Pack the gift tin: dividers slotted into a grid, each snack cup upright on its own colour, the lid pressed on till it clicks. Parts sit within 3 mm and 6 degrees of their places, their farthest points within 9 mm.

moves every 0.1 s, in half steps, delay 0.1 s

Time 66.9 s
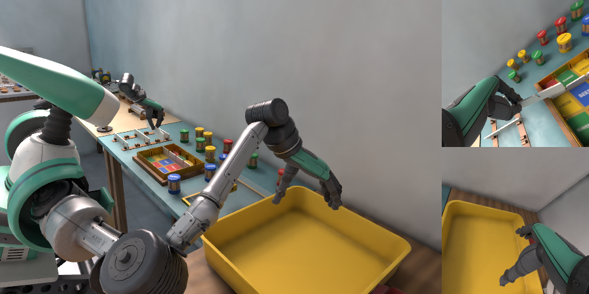C524 R552591387500600500600500508096t515488623i521606624m504606625r487607622l472604602e480587329 L438612548500600500421500438000t515461624i525450626m506447625r490459557l478459552e336592536

L539500397t503487496r500498499e548474517
L539498397e558474514
L537504398e567478514
L538506401e572474510
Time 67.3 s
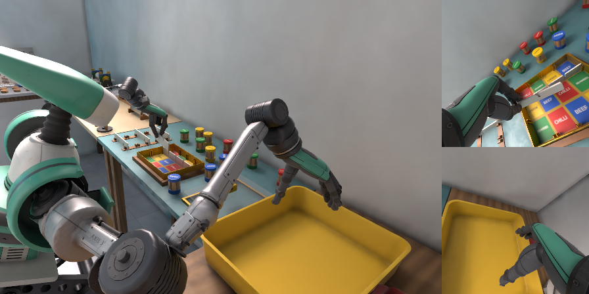C524 R551591387500600500600500508096t515488623i521606624m504606625r487607622l472604602e480586328 L446612526500600500421500438000t515461625i525450626m506447625r490457556l478458551e346587539

L533516413e565478507
L526528428e554484503
L514532457e533496501
L504528485e513506500
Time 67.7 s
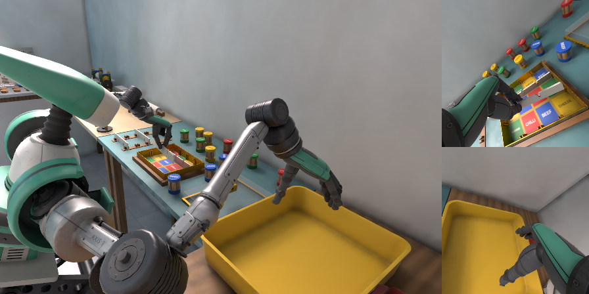C524 R552591386500600500600500508096t515488623i521606624m504606625r487607622l472604602e480587329 L452618508499600500421500438000t515461625i525450626m506447625r490457556l478458551e362583540

L501516498
hold
hold
hold
hold
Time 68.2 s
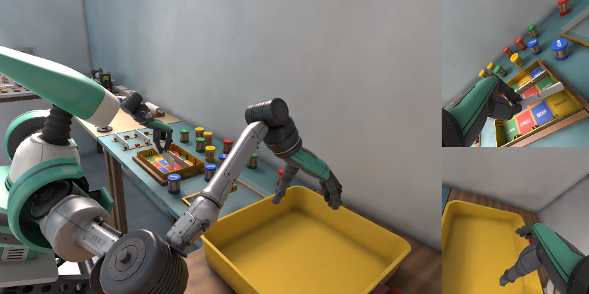C524 R552591387500600500600500508096t515488623i521606624m504606625r487607622l472604602e480587329 L452620507500600500421499438000t515461625i525450626m506447625r490457556l478458551e362583540

L499498502503496497500
L499498502504494495500
L498498499504490495500i497507497
L500500500505486494500
